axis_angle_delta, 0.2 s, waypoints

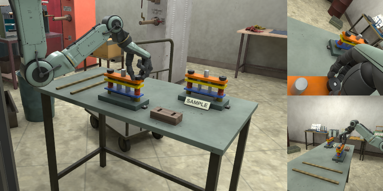R 487 148 150, 0 0 -100, 99 15 0, 24, tips 12 33 148, 34 73 149, 6 79 150, -13 52 67. Base. Camera 219 -998 507, 24 90 -36, 97 -24 4

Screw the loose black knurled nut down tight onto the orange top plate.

position: 0.1 -0.2 0.0; rotation: -0.10 0.10 -0.99 0.5; gripper: 2.5; thumb: 0.1 -0.1 0.0; index: -0.1 0.2 0.0; middle: 0.0 0.2 0.0; ring: 0.0 0.0 0.0
base: 0.0 0.0 0.0
